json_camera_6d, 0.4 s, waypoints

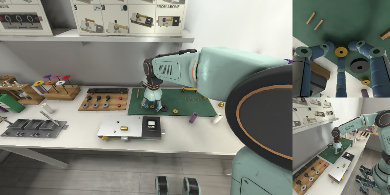R 36 53 573, 1 71 71, 97 -17 16, 34, tips 0 -25 147, 22 12 147, -22 13 147. Base. Head 3 45. Camera 468, 0 -70 -71
{"arm": {"position": [0.036, 0.053, 0.573], "rotation": [-0.229, -0.689, 0.687, 0.973, -0.167, 0.157], "gripper": 0.034, "thumb": [0.000, -0.025, 0.147], "index": [0.022, 0.012, 0.147], "middle": [-0.022, 0.013, 0.147]}, "base": [0.000, 0.000, 0.000], "head": [0.046, 0.791]}

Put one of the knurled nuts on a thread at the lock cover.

{"arm": {"position": [0.036, 0.053, 0.573], "rotation": [-0.229, -0.690, 0.687, 0.973, -0.167, 0.157], "gripper": 0.022, "thumb": [0.000, -0.018, 0.147], "index": [0.017, 0.009, 0.147], "middle": [-0.017, 0.010, 0.147]}, "base": [0.000, 0.000, 0.000], "head": [0.046, 0.791]}
